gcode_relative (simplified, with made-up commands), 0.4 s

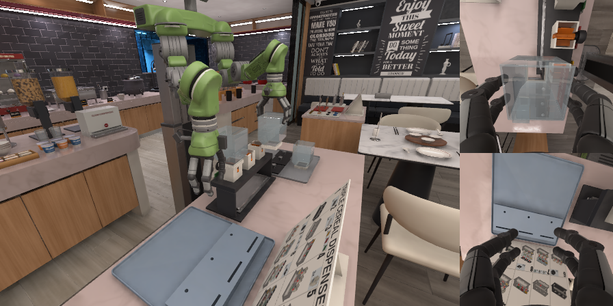R 542 -582 270, 0 0 -100, -24 97 0, 58, tips 19 -37 146, 18 37 147, -18 37 146, -18 -37 147. L 540 -126 343, 1 1 -100, -100 0 -1, 90, tips 18 54 147, 18 -52 147, -18 -53 147, -18 53 147. Base. Camera 850 -953 559, -50 77 -39, 85 53 -3

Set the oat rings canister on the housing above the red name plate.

T1 G91 G1 X0.0 Y0.0 Z0.0 A0.0 B0.0 C0.0 S58.0
T2 G91 G1 X-61.0 Y-54.9 Z23.7 A0.0 B0.0 C0.0 S75.6
